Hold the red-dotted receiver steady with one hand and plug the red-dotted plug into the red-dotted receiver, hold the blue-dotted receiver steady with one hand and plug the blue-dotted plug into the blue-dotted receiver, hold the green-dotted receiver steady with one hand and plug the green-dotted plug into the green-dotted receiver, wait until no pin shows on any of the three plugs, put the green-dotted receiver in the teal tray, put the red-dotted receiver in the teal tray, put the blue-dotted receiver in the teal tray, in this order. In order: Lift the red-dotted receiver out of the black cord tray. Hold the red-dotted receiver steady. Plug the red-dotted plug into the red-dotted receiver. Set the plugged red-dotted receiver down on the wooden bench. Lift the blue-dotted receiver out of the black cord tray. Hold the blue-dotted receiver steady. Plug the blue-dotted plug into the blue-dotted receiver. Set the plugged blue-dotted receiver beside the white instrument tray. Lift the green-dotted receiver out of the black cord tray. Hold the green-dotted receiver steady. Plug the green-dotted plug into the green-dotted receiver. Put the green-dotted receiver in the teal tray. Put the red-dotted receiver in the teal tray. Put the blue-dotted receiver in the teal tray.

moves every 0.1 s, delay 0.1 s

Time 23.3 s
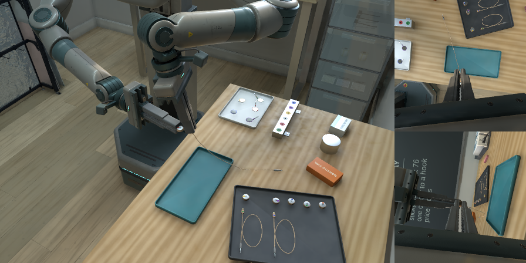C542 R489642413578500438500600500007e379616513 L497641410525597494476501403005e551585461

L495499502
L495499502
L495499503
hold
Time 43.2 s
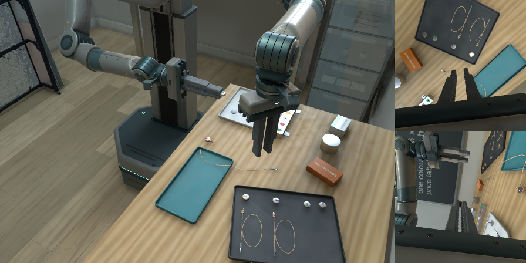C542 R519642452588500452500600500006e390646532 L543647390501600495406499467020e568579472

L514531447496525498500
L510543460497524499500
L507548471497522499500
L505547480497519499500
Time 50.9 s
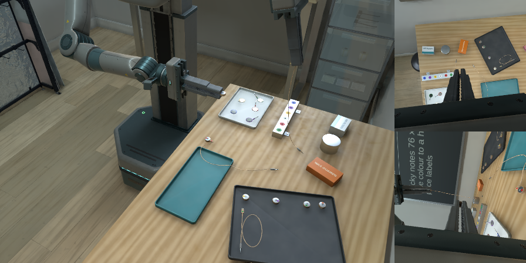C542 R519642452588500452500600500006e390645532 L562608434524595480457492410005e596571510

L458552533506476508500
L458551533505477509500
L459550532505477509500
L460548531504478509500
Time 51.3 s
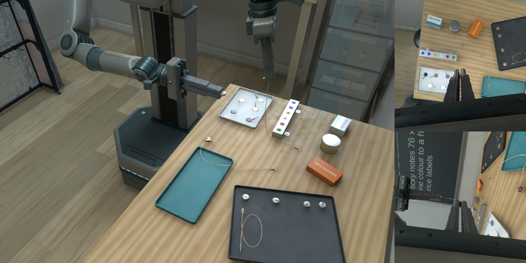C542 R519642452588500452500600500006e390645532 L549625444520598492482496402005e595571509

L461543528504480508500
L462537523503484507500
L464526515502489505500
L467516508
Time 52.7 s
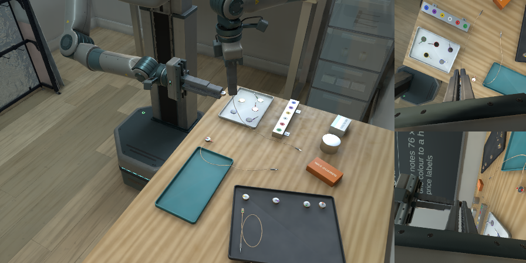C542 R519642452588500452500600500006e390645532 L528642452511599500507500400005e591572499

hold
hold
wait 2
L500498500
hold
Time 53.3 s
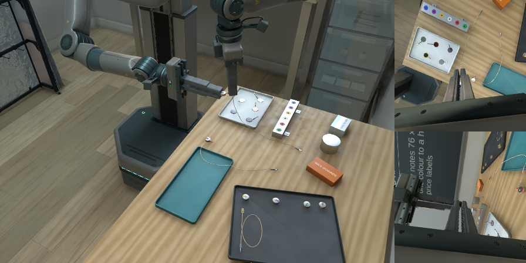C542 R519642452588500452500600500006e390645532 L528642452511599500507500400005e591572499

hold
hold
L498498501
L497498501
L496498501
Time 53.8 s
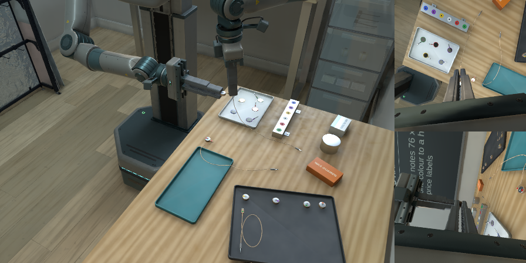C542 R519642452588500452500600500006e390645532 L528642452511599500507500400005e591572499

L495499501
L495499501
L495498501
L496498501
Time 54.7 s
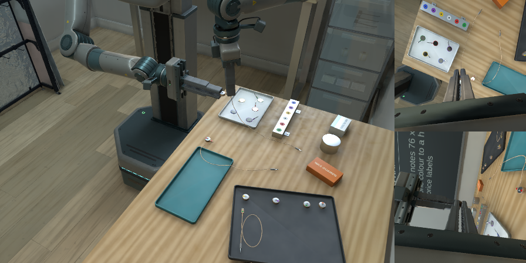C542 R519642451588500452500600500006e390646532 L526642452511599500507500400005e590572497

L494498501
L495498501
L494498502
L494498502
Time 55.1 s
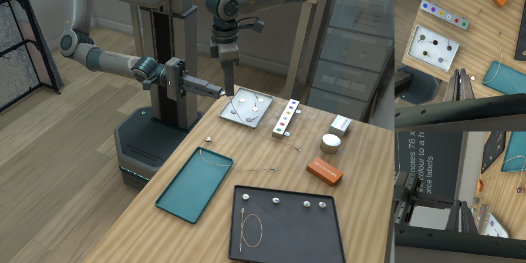C542 R519642451588500452500600500006e389646532 L525642451512599500507500400005e589572497

hold
hold
hold
L499498502
R504498503500499500514 L502498502
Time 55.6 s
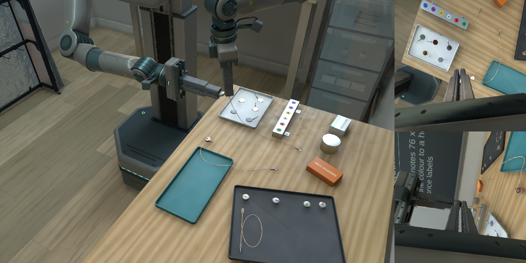C542 R518642451587500452500600500006e389646533 L525642452512599500507499400005e589572496

R504498503500499500509
hold
hold
R498499502 L502499500
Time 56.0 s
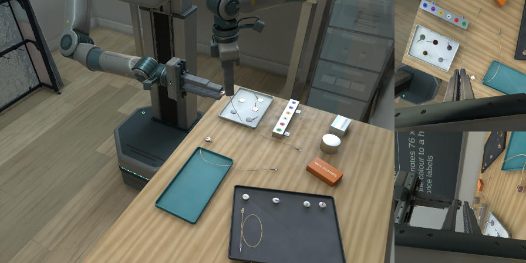C542 R519642452588500452500600500015e390645532 L526642452511599500507500400005e589572497

R490499506500502500500 L508500496
R479499509500503500500 L514504491499502500500
R465499503500506500500 L512512489499509500500
R454499489499509500500 L505521488499517500500
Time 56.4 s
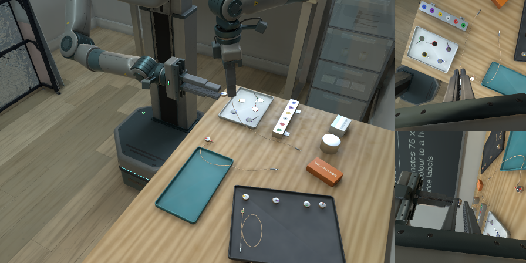C542 R517642453587500451500600500015e389648535 L527643450511599500506500400005e590572498

R453499465499511499500 L497528489500523499500
R456499444500512499500 L492532489500525499500
R462498429500512500500 L490533490500526500500
R465499424500513500500 L490533491500526500500
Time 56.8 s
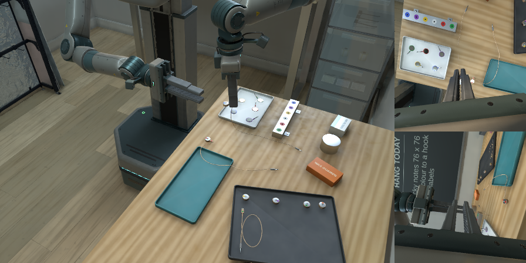C542 R503642445582500442500600500015e385652540 L528650446511599498485500401005e589573497

R467498427500513500500 L490533495500525500500
R469498432500512500500 L489533500500522500500
R472498440500511500500 L489533508499515500500
R476498449500509500500 L489532515
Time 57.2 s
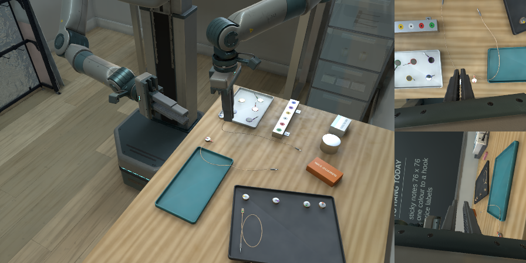C542 R492642419573500431500600500015e386640527 L525663444510599495457500410005e586575492

R480498460500507500500 L490530521
R485497470500506500500 L491527524500501501500
R490498481 L494523521
L496518516
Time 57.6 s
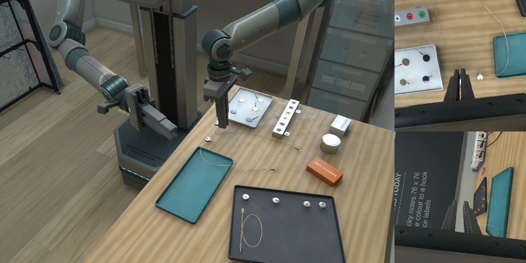C542 R486642405567500426501600500015e387632521 L521673450510599494453500412005e585577491

L497512509
hold
hold
hold
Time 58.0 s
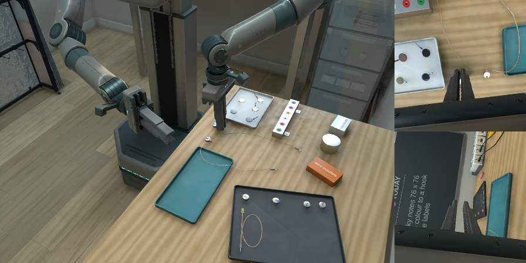C542 R485642403566500425501600500015e388631521 L521677453509599495453500412005e585578491

hold
L500498501500500500514
L500498501500500500509
hold
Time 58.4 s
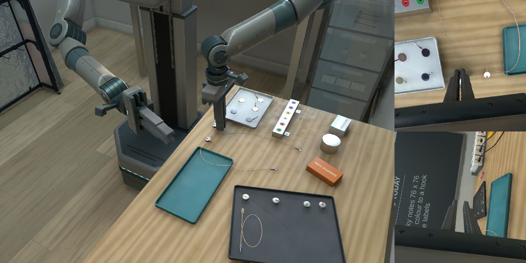C542 R485642403566500425500600500015e388631521 L521677453509599495453500412007e585578491

hold
L500497501500500500509
L501489499
L504480495500498500500
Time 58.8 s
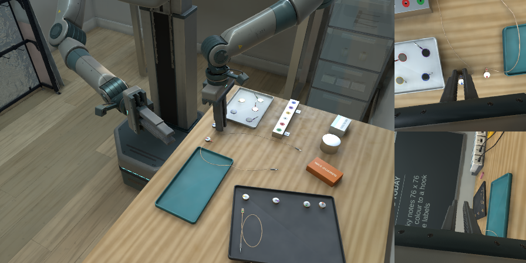C542 R485642403566500425500600500015e388631521 L521677452509599495453500412019e585578491

L513478483500490501500
L522482471500481501500
L530488459500473502500
L533492453500469503500
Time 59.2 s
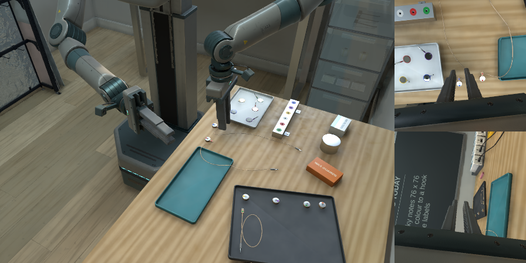C542 R485642404566500425500600500015e388631521 L524671448509599496460500408023e586576493

L535494450499467503500
L536494450499467503500
L536495450498467503500
L537495450498466502500
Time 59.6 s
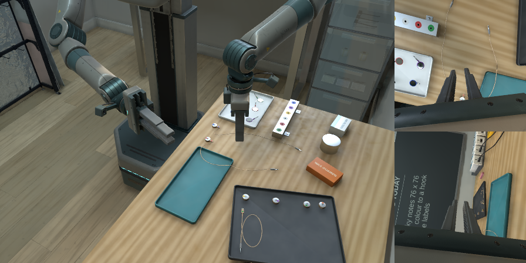C542 R485642403566500425500600500015e388631521 L535670432507600499494499400023e586576492

L537495450498466502500
L537495449498466502500
L536495449497467502500
L537495449497467502500
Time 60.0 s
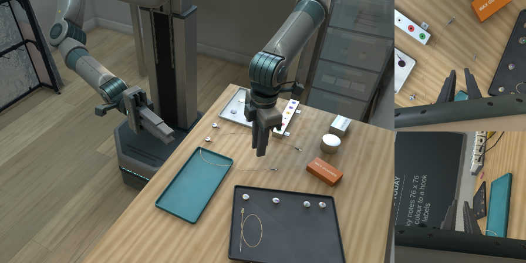C542 R485642403566500425500600500015e388631521 L546669416504600500531499405023e583577488

L536494448496467501500e478506475
L537495449496466501500e474506472
L536497450496467500500
L534500452496469500500
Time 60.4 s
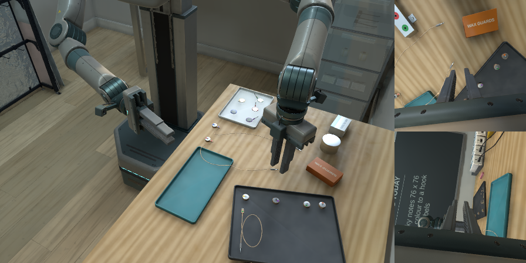C542 R485642403566500425500600500015e388631521 L558667399502600499563498422023e577579481

L530505458497472500500
L526508464497476500500
L520510473497480499500
L515509480498485499500
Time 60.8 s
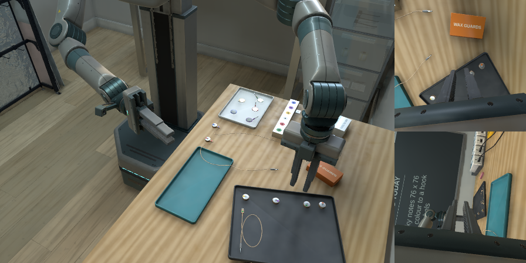C542 R485642403566500425500600500015e388631521 L568669385501600497585498447023e566582471

L509506489498491499500
hold
hold
hold
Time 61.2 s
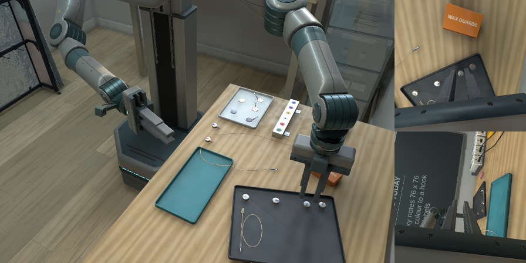C542 R485642403566500425500600500015e388631521 L572671379501600495591497458023e558586465

hold
hold
L499503502501502500500
L499507502502504500500
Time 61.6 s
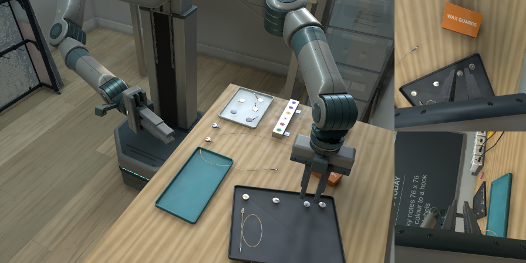C542 R485642403566500425500600500015e388631521 L572672379502600495591496459023e558586466

L499512502
L499513503
L499509503
hold
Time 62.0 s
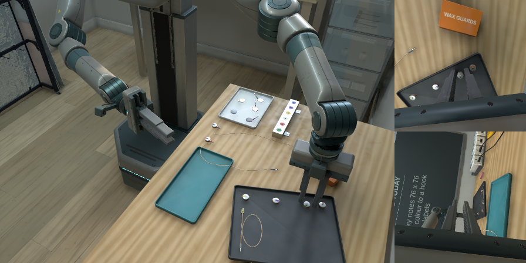C542 R485642403566500425500600500015e388631521 L573676379502600497589497455023e554588463

hold
hold
L499498503500500500477
hold
hold
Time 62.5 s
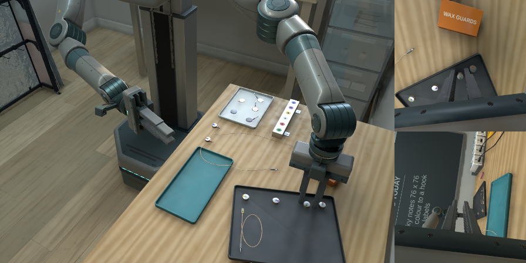C542 R485642403566500425500600500015e388631521 L573676379502600497589497455023e553589463

hold
hold
L499499503
L499500503
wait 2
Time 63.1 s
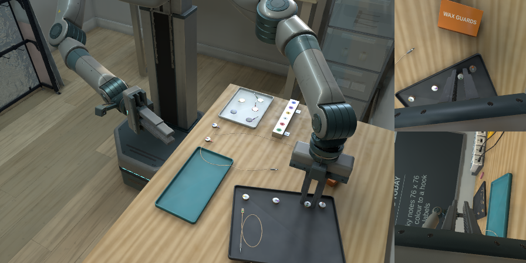C542 R485642403566500425500600500015e388631521 L573677379501600497589497455015e552589462

hold
L498488503
L495475503500502500500
L485462504500511500500
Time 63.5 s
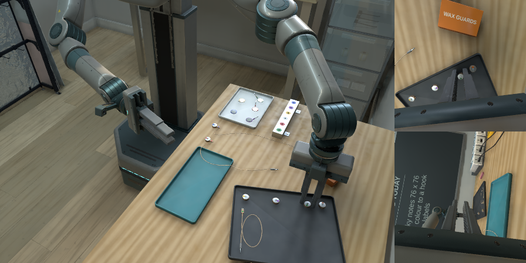C542 R485642403566500425500600500015e388631521 L572675379502600497589497455015e554588463

L472455506500521500500
L460455508500531501500e518476508
L452457508500537501500
L447460508501540501500
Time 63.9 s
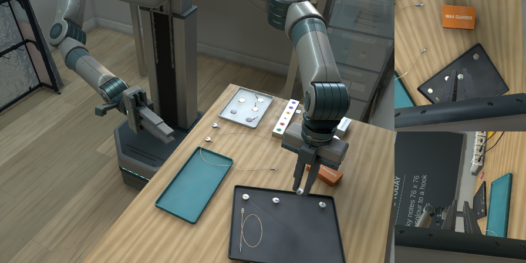C542 R485642403566500425500600500015e388631521 L562661380501600496573497432015e562580467

L445463509501541501500
L443467510501542500500
L441471511501542500500
L439476513501543500500
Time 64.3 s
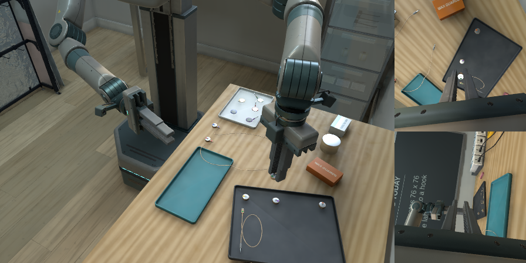C542 R485642403566500425500600500015e388631521 L544651382499600497536497407015e563576468

L438481514502542501500
L437486515502542501500e485496489
L437490516501542500500e483496487
L437492517501542500500
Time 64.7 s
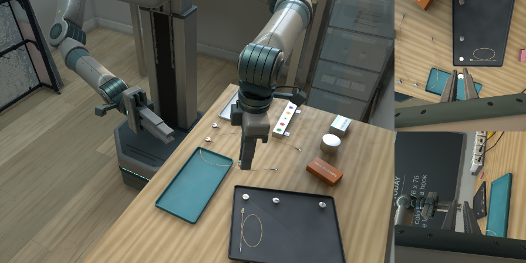C542 R485642403566500425500600500015e388631521 L527646386498600499495499400015e561575466

L436492517501542500500
L438492517501542500500
L439493517501540500500
L444493517501536500500
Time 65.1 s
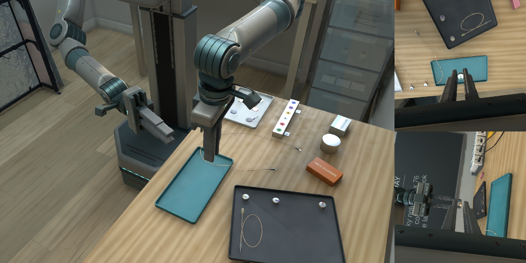C542 R485642403566500425500600500015e388631521 L507644391498600500451500413015e556574463

L451494517501530500500e478498487
L461496519500520500500
L469497520
L477498520
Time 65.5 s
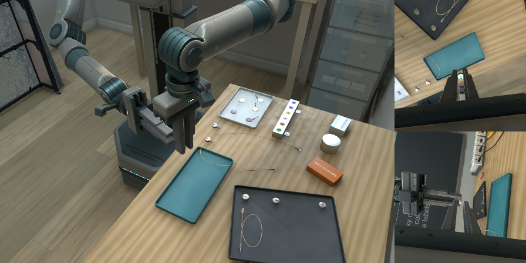C542 R485642403566500425501600500015e388631521 L492643396499600501426500432015e550574459

L483498518
L490498513
R499498502500500500484
hold
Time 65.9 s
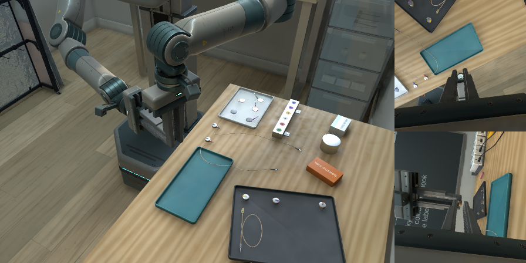C542 R485642403566500425500600500015e388631521 L487643401499600501425500434015e550574459

L499499502
hold
hold
hold
L500499502500500500515
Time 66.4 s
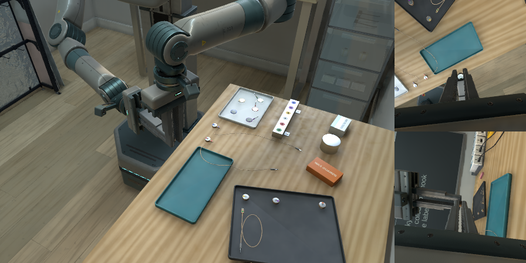C542 R485642403566500425500600500007e388631521 L487643401499600501425500433015e549574459

L500499502500500500509
hold
hold
L504498496500501500496
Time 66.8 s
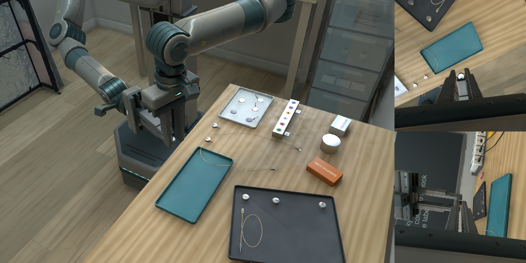C542 R485642403566500425500600500007e388631521 L487643401499600501425500434024e550574459

L512499488
L525503479500506500500
L538510471499514499500
L548517467498523499500
